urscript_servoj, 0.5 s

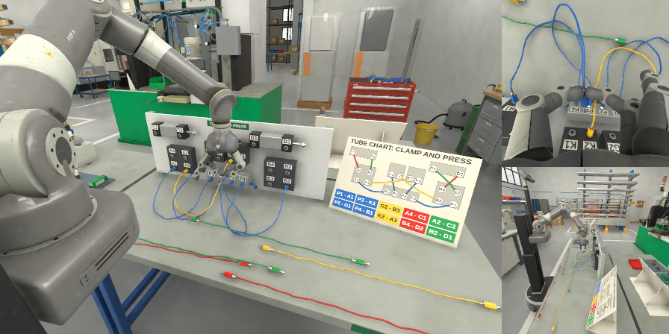R joints -25 55 -50 102 -110 -59 57, 599 -110 953, 0 0 -100, 3 100 0, 2, tips 0 -15 158, 30 102 173, 0 10 160, -30 102 173. Torso joints 875. Base. Camera -166 -378 1392, 87 19 -45, 21 -98 -2
servoj([-0.4394, 0.9578, -0.8697, 1.7815, -1.9180, -1.0363, 1.0002])
rq_move(252)
set_thumb([0.000, -0.015, 0.158])
set_index([0.030, 0.102, 0.173])
set_middle([0.000, 0.010, 0.160])
set_ring([-0.030, 0.102, 0.173])
set_torso([0.875])
set_base([0.000, 0.000, 0.0000])

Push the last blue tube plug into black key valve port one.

servoj([-0.3393, 1.0624, -0.8496, 1.5336, -1.9130, -1.1529, 1.2150])
rq_move(254)
set_thumb([0.000, -0.002, 0.149])
set_index([0.030, 0.095, 0.176])
set_middle([0.000, -0.010, 0.146])
set_ring([-0.030, 0.095, 0.176])
set_base([0.000, 0.000, -0.0001])
